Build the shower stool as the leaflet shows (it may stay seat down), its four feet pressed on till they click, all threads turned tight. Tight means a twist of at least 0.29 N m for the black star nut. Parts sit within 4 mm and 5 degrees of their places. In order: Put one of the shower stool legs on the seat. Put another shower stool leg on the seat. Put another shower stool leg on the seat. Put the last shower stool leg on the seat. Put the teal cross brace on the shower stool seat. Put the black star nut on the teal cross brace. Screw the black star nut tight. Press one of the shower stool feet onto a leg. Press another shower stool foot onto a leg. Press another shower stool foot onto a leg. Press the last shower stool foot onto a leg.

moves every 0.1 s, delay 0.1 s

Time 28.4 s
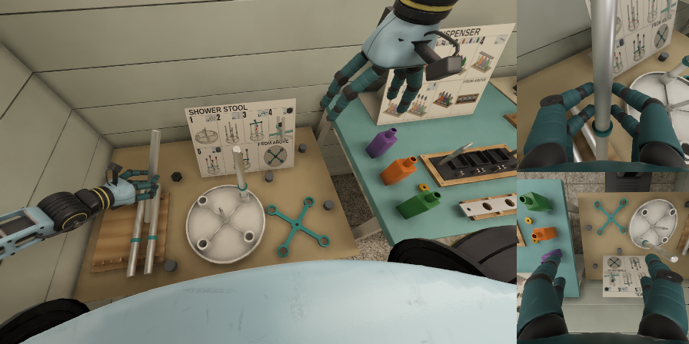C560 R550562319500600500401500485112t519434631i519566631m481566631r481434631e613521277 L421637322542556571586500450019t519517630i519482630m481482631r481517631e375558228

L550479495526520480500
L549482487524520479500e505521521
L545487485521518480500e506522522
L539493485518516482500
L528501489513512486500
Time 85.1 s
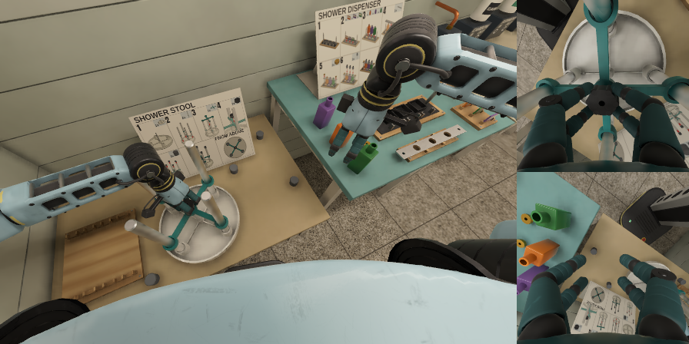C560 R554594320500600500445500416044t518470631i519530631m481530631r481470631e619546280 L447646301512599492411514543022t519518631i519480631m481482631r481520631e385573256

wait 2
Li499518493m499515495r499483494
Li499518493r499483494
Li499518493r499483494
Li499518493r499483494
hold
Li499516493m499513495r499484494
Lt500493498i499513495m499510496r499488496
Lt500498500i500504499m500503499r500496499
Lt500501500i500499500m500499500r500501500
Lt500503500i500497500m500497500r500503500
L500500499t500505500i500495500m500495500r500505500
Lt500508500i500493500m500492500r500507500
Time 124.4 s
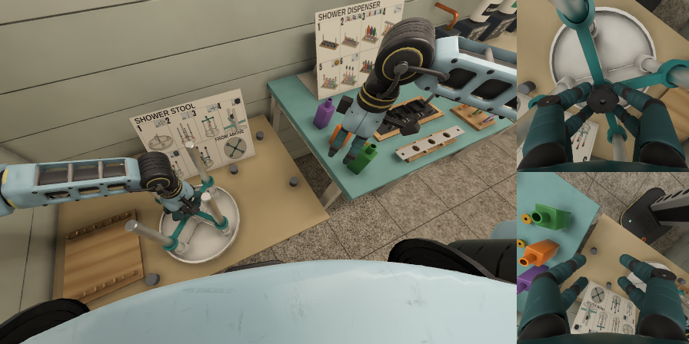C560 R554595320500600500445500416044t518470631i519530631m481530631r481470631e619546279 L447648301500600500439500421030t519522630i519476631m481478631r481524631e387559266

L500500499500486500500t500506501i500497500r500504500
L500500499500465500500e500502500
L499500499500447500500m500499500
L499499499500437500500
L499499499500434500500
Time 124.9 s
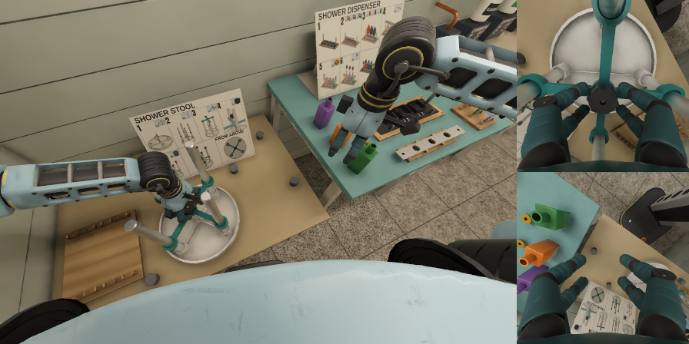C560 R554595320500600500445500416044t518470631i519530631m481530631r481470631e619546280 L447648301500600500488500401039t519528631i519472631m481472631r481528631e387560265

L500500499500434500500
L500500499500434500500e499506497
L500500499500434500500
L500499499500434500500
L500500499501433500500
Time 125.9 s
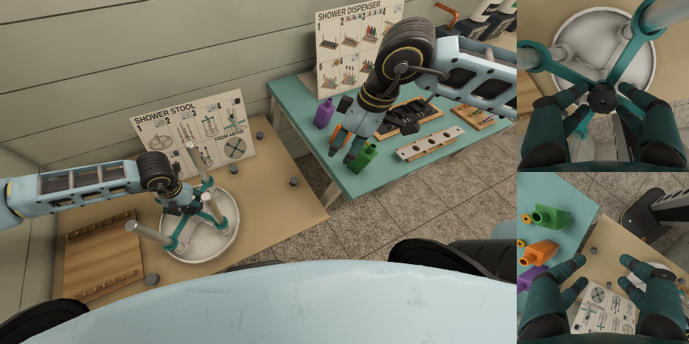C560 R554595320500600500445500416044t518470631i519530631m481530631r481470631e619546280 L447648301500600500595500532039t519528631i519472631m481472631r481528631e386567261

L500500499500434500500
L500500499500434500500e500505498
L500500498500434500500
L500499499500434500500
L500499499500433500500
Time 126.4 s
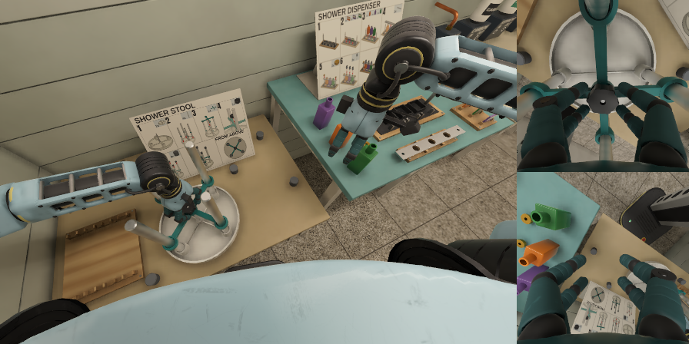C560 R554595320500600500445500416044t518470631i519530631m481530631r481470631e619546280 L447648301501600500523500597039t519528631i519472631m481472631r481528631e386570260

L500500499500433500500
L500500499500434500500
L500500499500434500500e501506498
L500500499500434500500
L500500499500434500500
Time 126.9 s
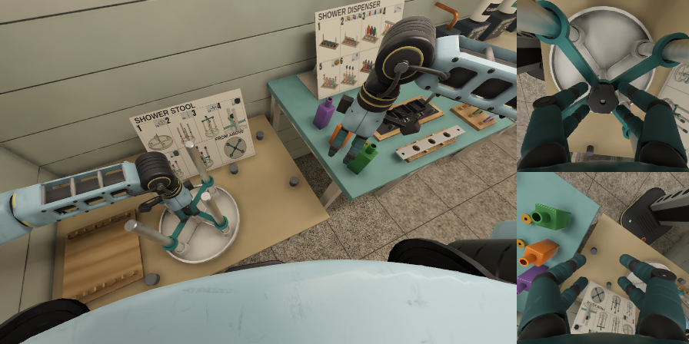C560 R554595320500600500445500416044t518470631i519530631m481530631r481470631e619546280 L447648301500600500430500571039t519528631i519472631m481472631r481528631e386573258

L500499499500434500500
L500500499500446500500
L499500499500467500500
hold
hold
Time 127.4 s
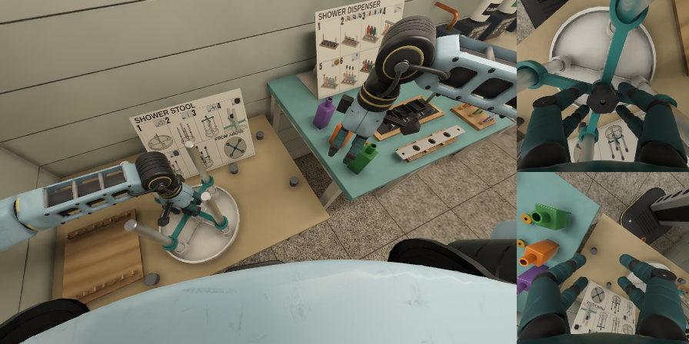C560 R554595320500600500445500416044t518470631i519530631m481530631r481470631e619546280 L447648301500600500401500510039t519528631i519472631m481472631r481528631e386576257

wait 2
L500499499500501500500t499494500i500506500m500505500r500495500
hold
L500500500500496500500t500494500i500506500m500505500r500495500
L500500500500491500500t500494500i500506500m500505500r500495500
Lt500494500i500506500m500505500r500495500
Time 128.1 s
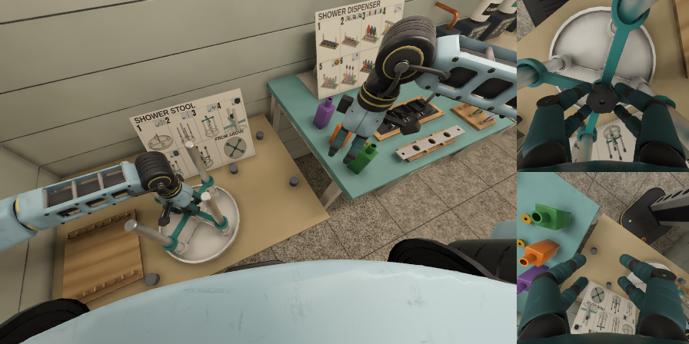C560 R554595320500600500445500416044t518470631i519530631m481530631r481470631e619546280 L447648301500600500400500508028t518522631i519478632m481477631r481523631e387576257

L500500499500497500500t500494500i500501500m500505500r500495500
L500500499500501500500t500499499i500500499m500499500r500495500
L500500499500505500500t500497499i500504499m500502500r500498500
L500500499500517500500t500491497i500514496m500511497r500491497
L500500499500531500500t500486495i500523492m500520493r500482493e499494503
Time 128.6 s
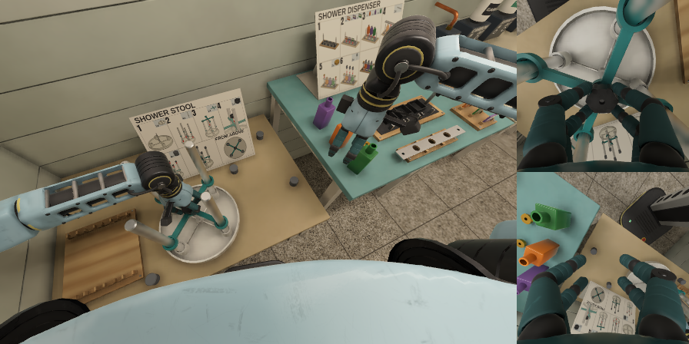C560 R554595320500600500445500416044t518470631i519530631m481530631r481470631e619546280 L447648301500600500400500507024t518519632i519478632m481479631r481519632e387576257

L500500499500541500500t500483493i500528488m500523490r500476489
L500499499500545500500t500486494m500520491
L500499499500546500500r500475489
L500499499500545500500i500527489
L500499499500495500500r500476489
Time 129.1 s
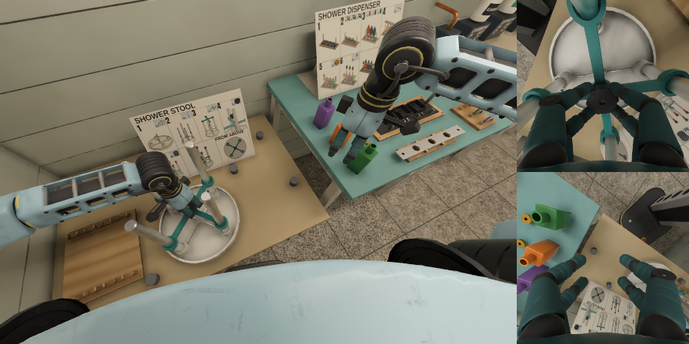C560 R554595320500600500445500416044t518470631i519530631m481530631r481470631e619546279 L447648301500600500422500563020t520515630i519479632m481483630r481519631e386574258

hold
hold
hold
hold
L500500499500505500500
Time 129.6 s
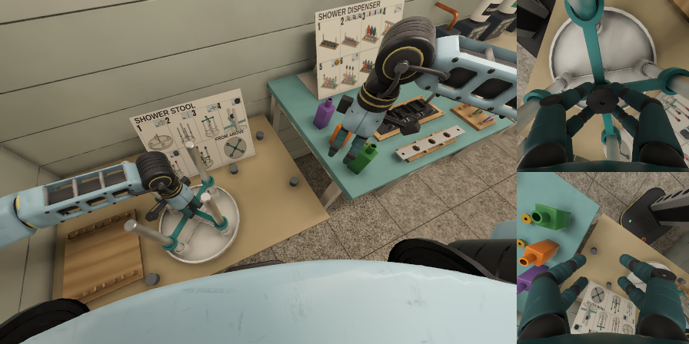C560 R554595320500600500445500416044t518470631i519530631m481530631r481470631e619546280 L447648301500600500416500554020t519517631i519480632m481482630r481519631e387575257

L500501499500511500500
L500501499501515500500
L500501499501516500500
hold
L499501499500507500500t498488496m501517493
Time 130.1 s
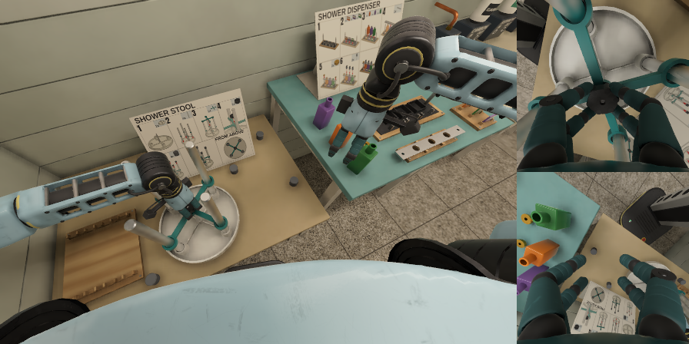C560 R554595320500600500445500416044t518470631i519530631m481530631r481470631e619546280 L447648301500600500426500568020t520515630i519479632m481484630r481520631e386574258

L499501499500503500500
hold
hold
L500500499500498500500
L500499499500495500500
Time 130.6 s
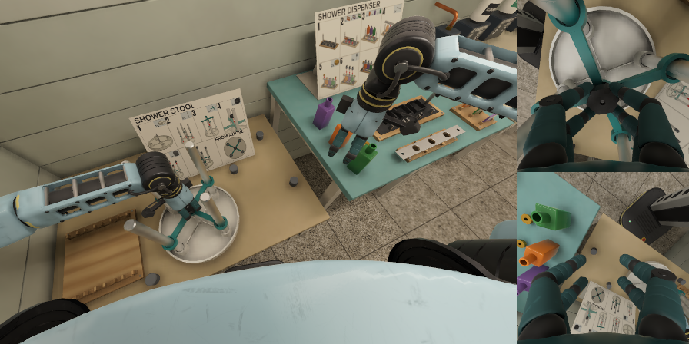C560 R554595320500600500445500416044t518470631i519530631m481530631r481470631e619546280 L447648301500600500427500569020t520515630i519479632m481484630r481520631e386574258

L500499499500495500500
Li501527488m501517492r501475488
hold
Li501527488m501518492r501476489
hold
R500500499500499500500 Lt499491497i501520492m501514495r501481493
R499501500500492500500t500506499i500492499m500492499r500508499 Lt500497499i500507498m500505499r500493498
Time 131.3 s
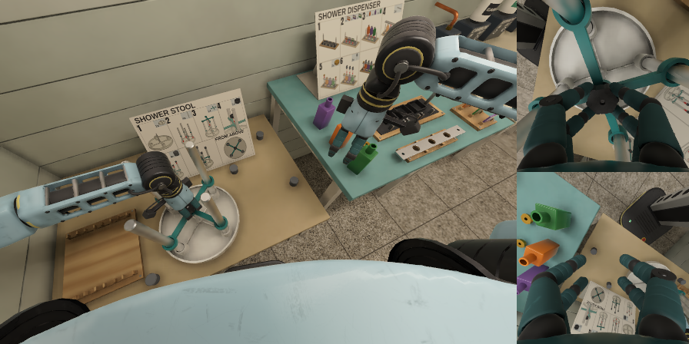C560 R554595320500600500446500416044t518470631i519530631m481530631r481470631e619546280 L447648301500600500424500565020t519516631i519479632m481483630r481519631e387574258

R499502502500483501500t500502500i500498500m500498500r500502500 Lt500501500i500499500m500499500r500501500
R498504505501469501500t500507499i500489498m500489498r500511498 L500499499t500503500i500497500m500497500r500503500
R497506507501458502500t500499501i500502501m500502501r500499501 Lt500505500i500495500m500495500r500505500
R496508508501449502500 Lt499514500i500489499m500487500r500512500
R495509509500445502500m500505501r500495501 L499497499t499515500i500492499m500485500
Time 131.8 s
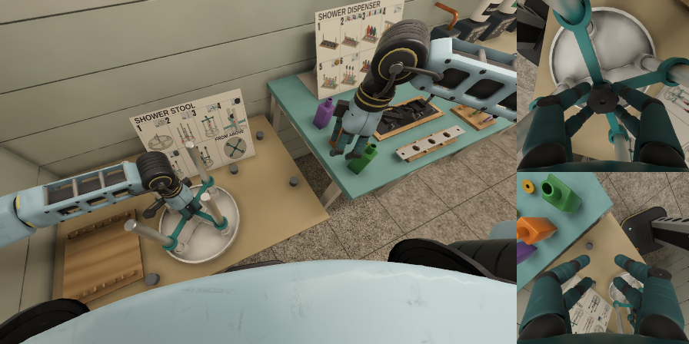C560 R553597322498600500490500400036t518473631i519526631m481526631r481475631e618547281 L447648301500600500424500565033t519523631i519473632m481477631r481526631e387574258

R494512509500443502500i500502500 L499485499t499509500i500496499m500492500r500505500
R492515508500442503500e493502511 L500470499t500501500m500498500e495487501
R489520507499442503500e491502513 L500452499i500501500e493480501
R487523506499442503500 L500438499r500499500
R484527505498442502500 L500428499
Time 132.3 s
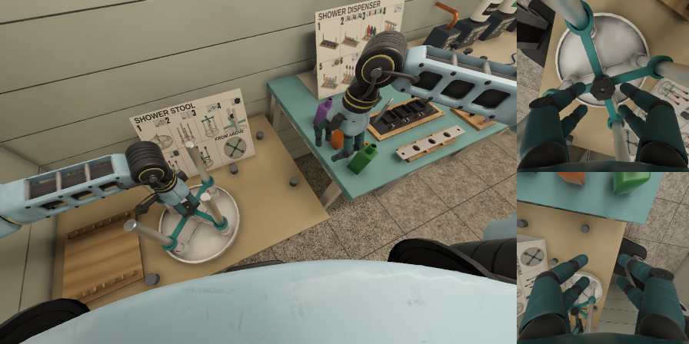C560 R549605326496600495570499429039t518472632i519528631m481528631r481472631e615549286 L447633301500600500424500565044t519530631i519470631m481470631r481531631e384568257

R482530505498442502500 L500424499
R480533504498443502500 L500422499
R479536503497443502500 L498422498
R480538503497443501500e474510524 L490425497
R481539504498442500500 L478434496
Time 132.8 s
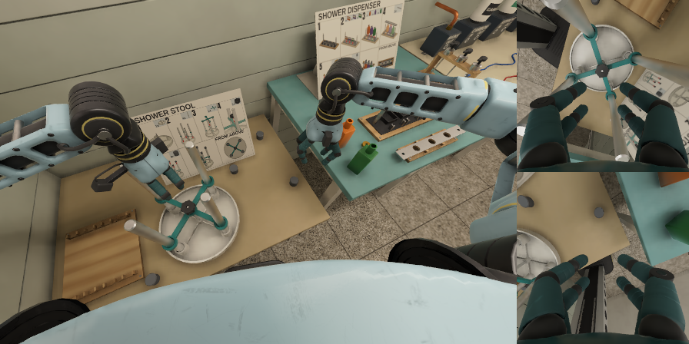C560 R541620328501599488600500509039t518472632i519528631m481528631r481472631e605554296 L446600301500600501424499565044t519530631i519470631m481470631r481531631e383557259

R483539506499443500500 L457455495500500499500
R484540507499443499500 L438478493
R488542509499443499500 L426497491
R491543511499442499500 L423508490
R497544514500443499500 L424513490
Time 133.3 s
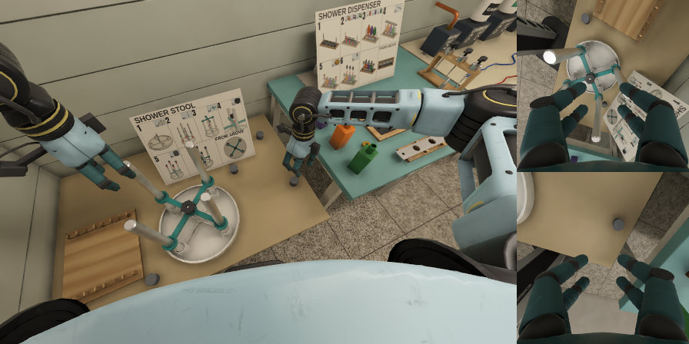C560 R535638332512599491557501582039t518472632i519528631m481528631r481472631e594560304 L421590298502600501424501565044t519530631i519470631m481470631r481531631e376552238

R502546516500443499500 L427514491
R505547518501443499500 L435511491
R507547518501445499500e485512504 L444509492500500502500
R508546517501453500500 L458506494
R508544513501463500500 L471504496
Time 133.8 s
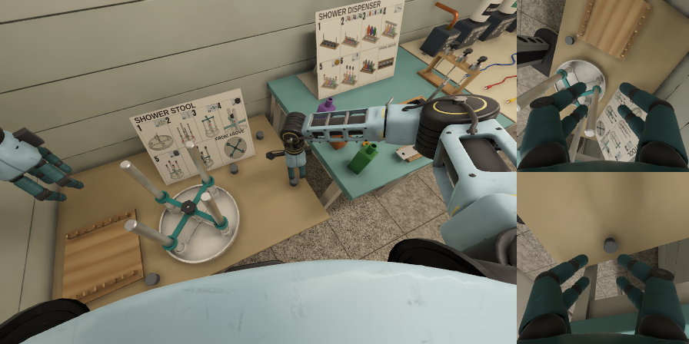C560 R537658340517598503478501598039t518472632i519528631m481528631r481472631e586566307 L394595295501600501425501566044t519530631i519470631m481470631r481531631e375549221

R507537509501478500500 L484502498
R505527504
R504515501
R502507500
R501502500501500501500
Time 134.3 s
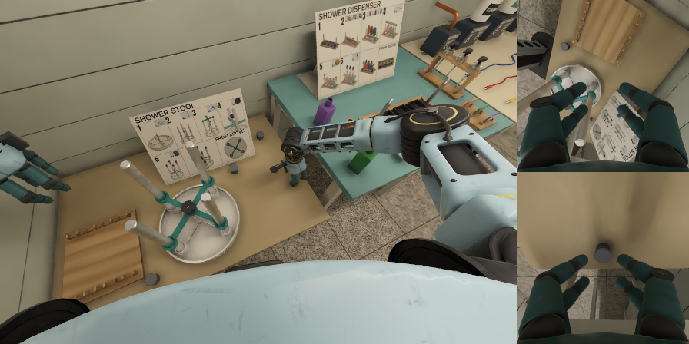C560 R538670343516598506460501592039t518472632i519528631m481528631r481472631e583571306 L389596295500600501424500566044t519530631i519470631m481470631r481531631e375549219

hold
R501499499 L501499499
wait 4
L502499499
R502500500
hold
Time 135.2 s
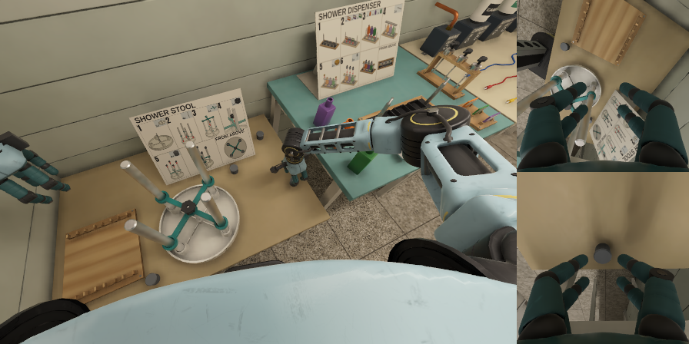C560 R538670343516598507460500592039t518472632i519528631m481528631r481472631e583571306 L389595295500600501424500566044t519530631i519470631m481470631r481531631e375549219

hold
R501499499
hold
hold
R502511499
R504522500
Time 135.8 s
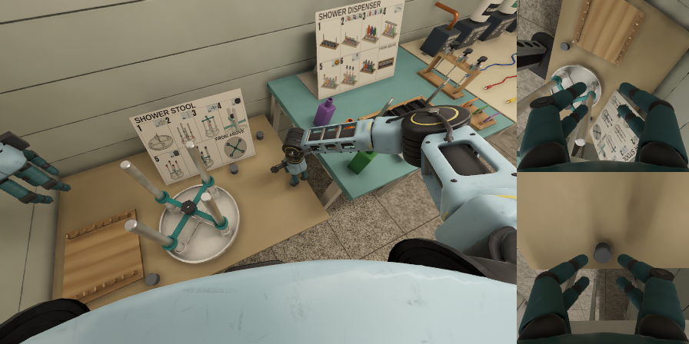C560 R539670343516598507460500592039t518472632i519528631m481528631r481472631e583571306 L389595295500600501424500566044t519530631i519470631m481470631r481531631e375549219

R505531500500499500500
R505532501
R505529501
R504524501501500500500
R504515500
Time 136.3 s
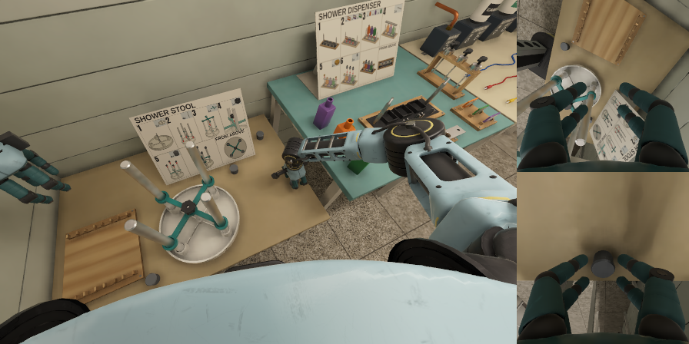C560 R541683344516598506459501591039t518472632i519528631m481528631r481472631e578579305 L389595295500600501424500566044t519530631i519470631m481470631r481531631e375549219

R502507499
hold
hold
Rt500506499i500495500m500495500r500505500
hold
Rt500506500i500495500m500495500r500505500
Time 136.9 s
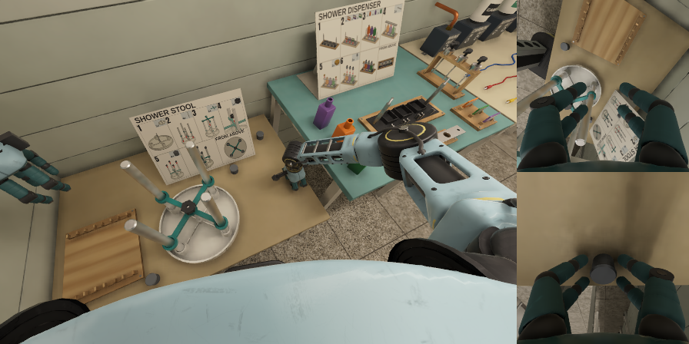C560 R541685344516598507459500591034t518475631i519526631m481526631r481474631e577580305 L389595295500600501424500566044t519530631i519470631m481470631r481531631e375549219

Rt500505500i500495500m500495500r500505500
Rt500505500i500495500m500495500r500505500
Rt500505500i500495500m500495500r500505500
Rt500505500i500495500m500495500r500505500
Rt500505500i500495500m500495500r500505500
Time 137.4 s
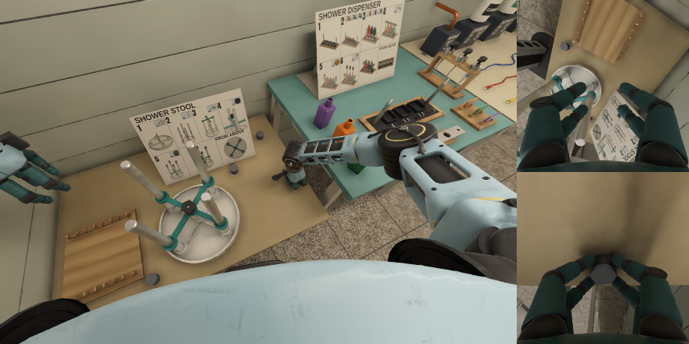C560 R541685344516598507459500591019t518483631i519519631m481519631r481481631e577580305 L389595295500600501424500566044t519530631i519470631m481470631r481531631e375549219

Rt500505500i500495500m500495500r500505500
Rt500501500i500499500m500499500r500501500
Rt500508496i500488495m500487495r500513495
Rt500516492i500476488m500474487r500525488
R501498499t500521489i500468482m500467481r500532482
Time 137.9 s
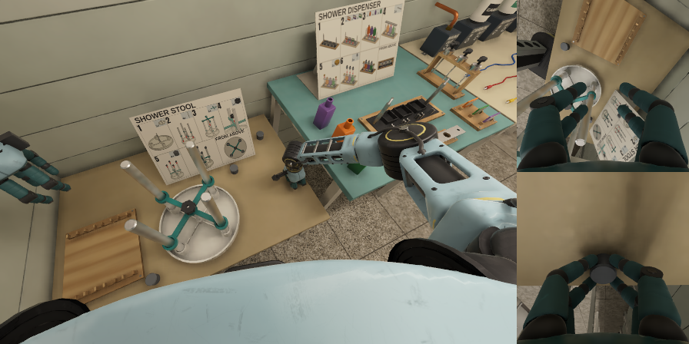C560 R541685344516598507459500591011t519487630i519514630m481516631r481485631e577580305 L389595295500600501424500566044t519530631i519470631m481470631r481531631e375549220

R499490499i500472483
R497478498t499515492i500475485r500530482
R490461495500499501500i500475486m500471483
R483448491500497501500
R475439486499495501500
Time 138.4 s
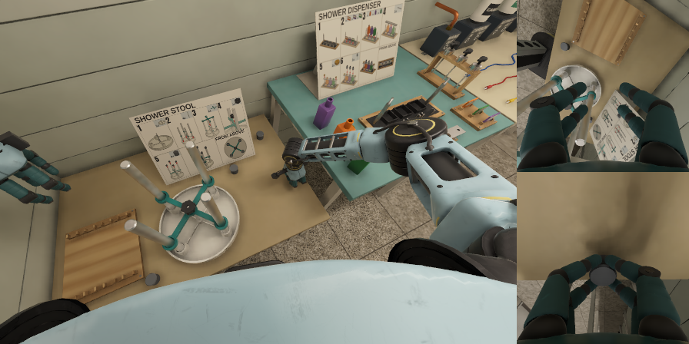C560 R539676343515598508459499591003t520491629i519510629m481514630r481486630e582573306 L389595295500600501424500566044t519530631i519470631m481470631r481531631e375548219

R468437482498493502500
R463436480498492502500 L501500499
R461437478498491502500
R460437476498491502500
R461438474497492502500
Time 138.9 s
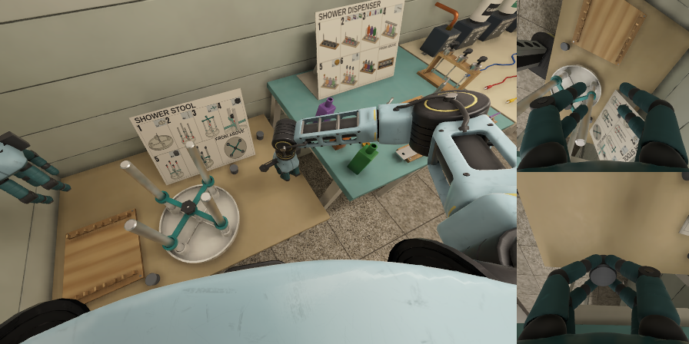C560 R524649335512599508449499586003t520491629i519510629m481514630r481487630e583561309 L390596295500600501424500566044t519530631i519470631m481470631r481531631e375549220

R461438472497493502500
R462438471497493502500
R462438470498494502500
R463439469498494502500
R463440466497495502500e475473505
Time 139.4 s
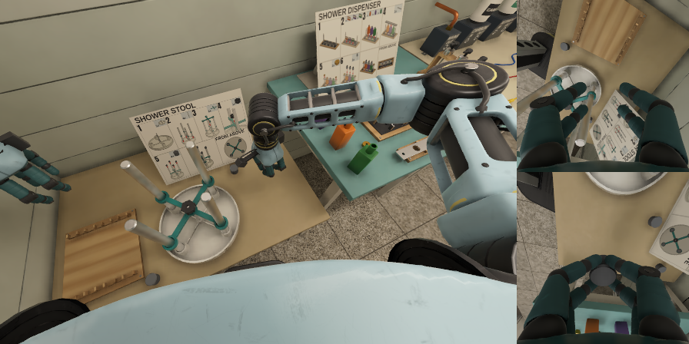C560 R507622323508599507440499580003t520491629i519510629m481514630r481487630e576551312 L390596295500600501424500566044t519530631i519470631m481470631r481531631e375549220

R463441464497496502500
R461444462497497502500
R459447459497498503500
R458453456497500503500
R458460454497502503500
